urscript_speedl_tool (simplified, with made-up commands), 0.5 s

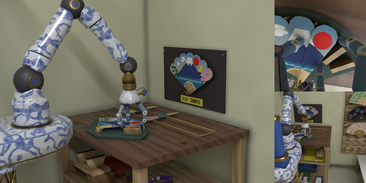R -41 434 1543, 1 100 7, 24 7 -97, 85, tips 0 -48 147, 45 28 147, -44 26 147. Base. Camera 473, -1 19 98, 100 3 0

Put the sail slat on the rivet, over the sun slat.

speedl(in_tool([0.013, -0.055, -0.077, 0.01, 0.16, -0.53]), a=5)
rq_move(106)
set_thumb([0.000, 0.000, 0.000])
set_index([-0.005, -0.002, 0.000])
set_middle([0.002, 0.000, -0.001])
set_base([0.000, 0.000, 0.000])
